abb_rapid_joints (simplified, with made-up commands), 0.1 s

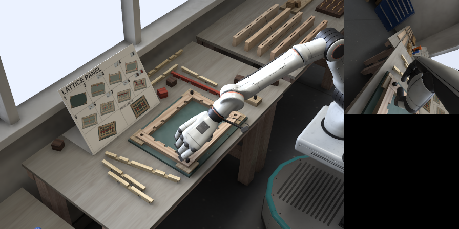R joints -60 25 89 -2 23 -45, 439 645 52, 41 4 -91, 2 100 5, 9, tips 25 45 155, 25 89 157, 9 62 105, -14 57 94, -30 55 85. Torso joints 324. Base. Camera -255 1600 1318, 47 -58 -67, -78 -62 0
MoveAbsJ [-59.9,25.1,89.1,-2.4,22.7,-44.7], v10, fine, tool0;
g_MoveTo 9.2;
Set_thumb [24.7,44.8,154.9];
Set_index [24.8,88.9,157.0];
Set_middle [9.2,61.7,104.8];
Set_ring [-13.7,56.8,93.9];
Set_little [-30.0,55.3,84.8];
Set_torso [323.9];
Set_base [0.0,0.0,0.0];

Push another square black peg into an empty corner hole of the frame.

MoveAbsJ [-59.3,23.3,92.4,-0.6,21.3,-46.2], v150, fine, tool0;
g_MoveTo 8.9;
Set_thumb [24.8,44.8,154.9];
Set_index [24.8,88.5,156.9];
Set_middle [9.1,61.9,105.1];
Set_ring [-13.7,57.2,93.8];
Set_little [-29.7,55.2,84.3];
Set_base [0.0,-0.1,0.0];
